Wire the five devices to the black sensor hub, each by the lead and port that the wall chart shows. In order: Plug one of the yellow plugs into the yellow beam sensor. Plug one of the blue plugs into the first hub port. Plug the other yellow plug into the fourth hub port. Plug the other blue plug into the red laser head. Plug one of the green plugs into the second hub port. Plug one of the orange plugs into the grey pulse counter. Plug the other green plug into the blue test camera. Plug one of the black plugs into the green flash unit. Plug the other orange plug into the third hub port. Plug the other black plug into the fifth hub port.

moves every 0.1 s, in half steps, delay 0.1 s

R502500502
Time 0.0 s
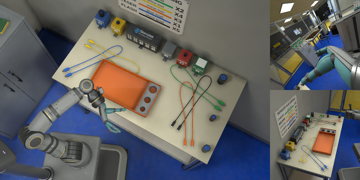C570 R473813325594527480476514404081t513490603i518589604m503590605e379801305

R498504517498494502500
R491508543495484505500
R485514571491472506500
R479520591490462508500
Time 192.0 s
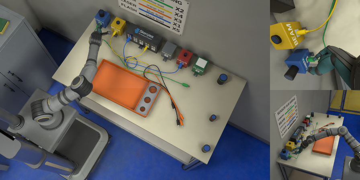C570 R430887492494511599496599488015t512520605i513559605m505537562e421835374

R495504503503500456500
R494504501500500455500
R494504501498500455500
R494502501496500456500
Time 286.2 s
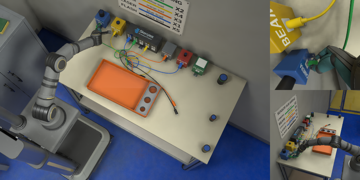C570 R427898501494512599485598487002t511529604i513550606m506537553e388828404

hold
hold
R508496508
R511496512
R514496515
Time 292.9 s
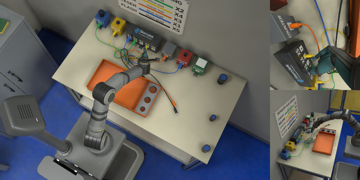C570 R501885446505514599494599487015t512520605i513558605m505537563e452811355

R523504446487530468500
R521504444483530471500
R521504444479530472500
R521504446478530472500
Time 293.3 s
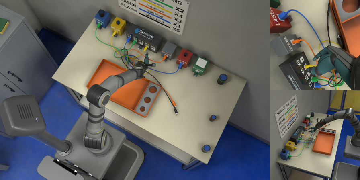C570 R505886436524520595509597477015t512520605i513558605m505537563e446807351

R521504448478530474500
R521502448476530477500
R521502448473532477500
R523498448471532480500
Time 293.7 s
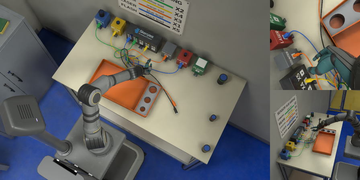C570 R510888427543528586517591462015t512520605i513558605m505537563e433809355

R524496450471532480500
R524494450470532484500
R522496450468532486500
R522498450467532489500
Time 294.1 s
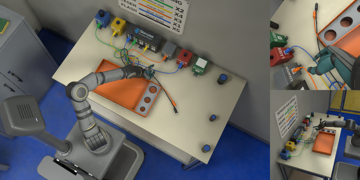C570 R514887417561537571517581443015t512520605i513558605m505537563e417821362

R524498450465532491500
R524500450466532495500
R526500449467532499500
R526500451466532501500
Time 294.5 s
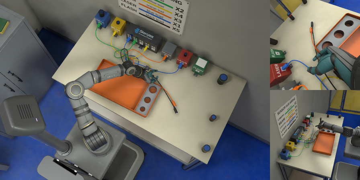C570 R518888410572545553509569428015t512520605i513558605m505537563e413830367

R524500452466532503500
R524500452466532505500
R524502452467532509500
R526502451470532511500
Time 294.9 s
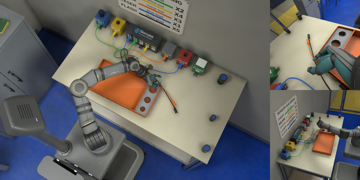C570 R522888400579555528493553416015t512520605i513558605m505537563e417838372

R527502453470532513500
R527502453472532514500
R527502453473532516500
R527502453474532520500
